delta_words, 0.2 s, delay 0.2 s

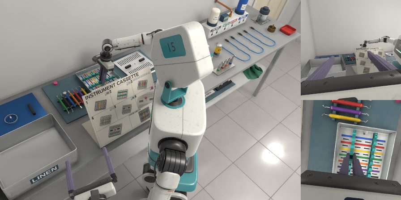R -173 1202 1245, -13 99 -11, -64 0 77, 11. L -134 896 516, -34 7 94, 91 -22 34, 128. Base. Camera 2093, 8 73 68, 99 -11 0

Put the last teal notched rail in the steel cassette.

R open 15 L right 0
